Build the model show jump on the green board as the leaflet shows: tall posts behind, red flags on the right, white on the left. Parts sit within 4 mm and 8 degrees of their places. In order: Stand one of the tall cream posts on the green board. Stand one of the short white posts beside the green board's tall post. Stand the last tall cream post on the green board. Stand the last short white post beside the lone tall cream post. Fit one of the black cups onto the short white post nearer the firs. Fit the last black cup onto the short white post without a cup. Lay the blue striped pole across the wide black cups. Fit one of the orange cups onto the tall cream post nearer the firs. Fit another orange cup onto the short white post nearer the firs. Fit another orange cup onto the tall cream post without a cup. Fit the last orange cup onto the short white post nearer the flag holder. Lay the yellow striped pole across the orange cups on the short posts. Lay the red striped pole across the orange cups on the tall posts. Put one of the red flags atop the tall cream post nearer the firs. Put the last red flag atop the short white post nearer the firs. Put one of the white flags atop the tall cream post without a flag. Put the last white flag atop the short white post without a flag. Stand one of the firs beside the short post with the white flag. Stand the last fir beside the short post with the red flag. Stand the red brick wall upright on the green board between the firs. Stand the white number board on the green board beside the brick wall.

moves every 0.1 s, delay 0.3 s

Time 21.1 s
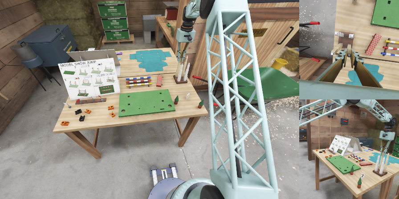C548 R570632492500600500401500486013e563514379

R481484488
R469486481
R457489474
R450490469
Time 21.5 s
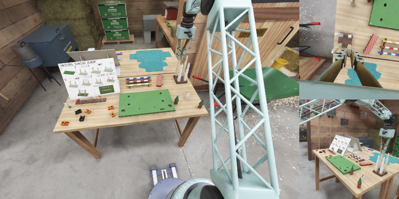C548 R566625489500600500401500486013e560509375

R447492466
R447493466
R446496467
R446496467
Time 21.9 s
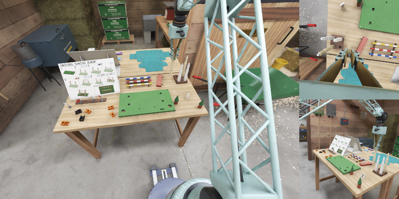C548 R543621475501600501401501486013e549495366

R447497467
R447497467
R447498467
R446499466
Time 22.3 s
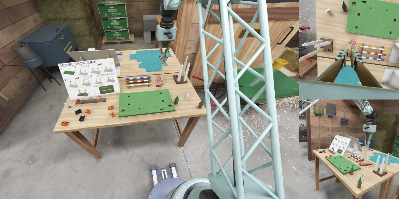C548 R521620461501600501401501486013e538485356

R447500466
R447501467
R447500468
R446501467
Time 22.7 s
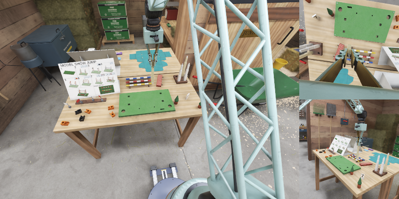C548 R501619449501600501401501486013e526479347

R446503466
R447504467
R450506469
R453507472
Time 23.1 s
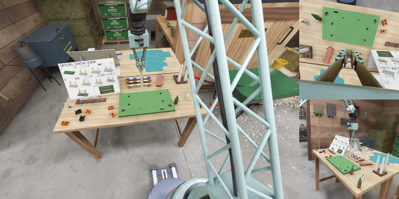C548 R478620435501600501401501486013e515475339

R463509478
R474510484
R487512492
R496512498
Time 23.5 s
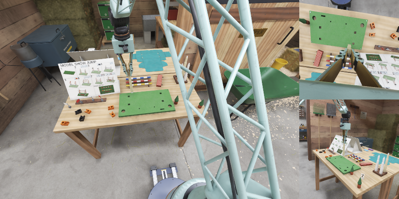C548 R458623422501600500401501486013e504475334

hold
R501502501
hold
hold
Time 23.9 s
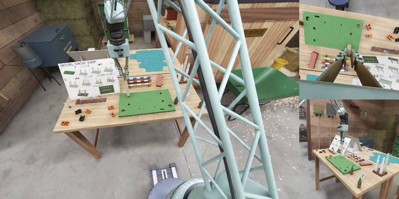C548 R456627420500600499401500486013e502476335

R500501499
R500502499
R500503500
R500504500
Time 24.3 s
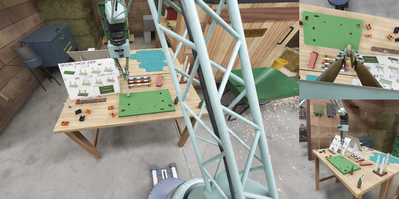C548 R456627420500600500401500486013e502476335

R500505500
R500506500
R500507500
R500508500
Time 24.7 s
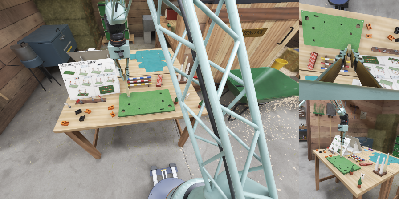C548 R456629420500600500401500486013e502477336

R500508500
R500508500
hold
hold
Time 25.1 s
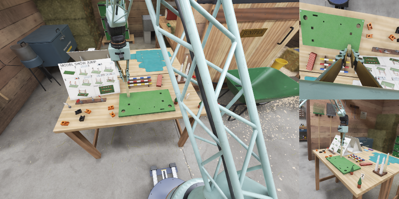C548 R456633420500600499401500486013e501478337

hold
R500501500500500500516
hold
hold
hold
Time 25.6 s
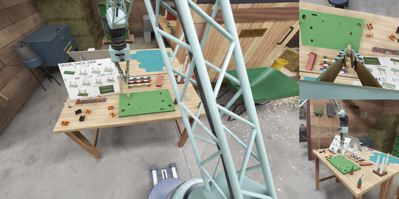C548 R456633420500600500401500486013e501478337

hold
hold
R500496500
R500488500
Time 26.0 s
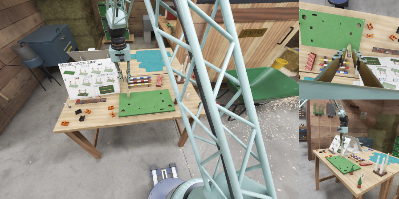C548 R456634420500600500401500486029e501479337

R500480500
R501475500
R504469502
R511460505
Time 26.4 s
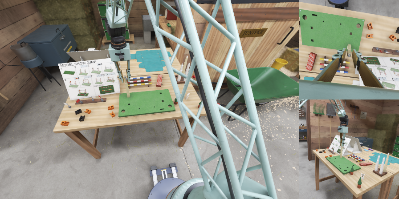C548 R456630420500600500401500486029e502477335

R522458510
R534461516
R545471521
R551479524
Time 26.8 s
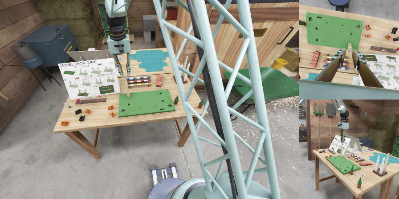C548 R460613422500600500401500486029e507471331

R555487526
R556494526
R556499526500500499503
R556502526
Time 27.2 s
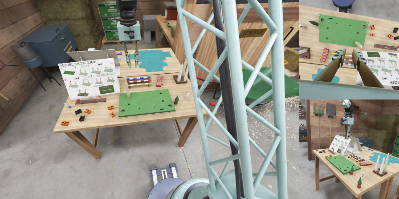C548 R481603432499600500401499486029e519468332

R556504526
R556506526
R556508525
R556511526
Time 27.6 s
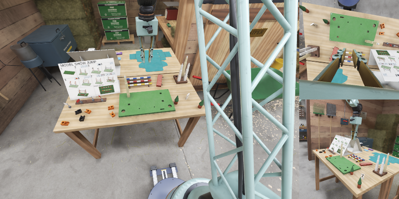C548 R501603441499600499401498486032e530471339

R555512526
R555514526
R554515525502500498503
R553516525502500498503
